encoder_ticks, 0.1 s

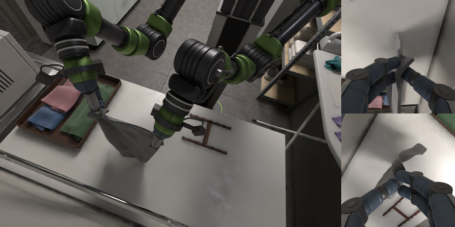R joints 20 46 92 44 -103 140, 694 -338 1228, 17 10 -98, -71 -68 -19, 0, tips 0 -8 146, 12 6 147, -12 6 147. L joints -32 53 72 -13 -80 -151, 702 -159 1191, 8 -18 -98, 99 -6 9, 0, tips 0 9 146, 12 -5 148, -12 -5 147. Torso joints 695. Base. Camera 861 -110 1628, -48 -8 -87, -32 94 9
2270,2577,3094,2549,879,3641,0,0,-8,146,12,6,147,-12,6,147,1681,2650,2867,1897,1136,333,0,0,9,146,12,-5,148,-12,-5,147,695,0,0,2048

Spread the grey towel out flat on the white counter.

2264,2583,3068,2517,892,3658,0,0,8,138,12,-7,141,-12,-6,141,1663,2681,2831,1821,1116,331,0,0,-9,137,12,11,140,-12,7,141,695,0,0,2048
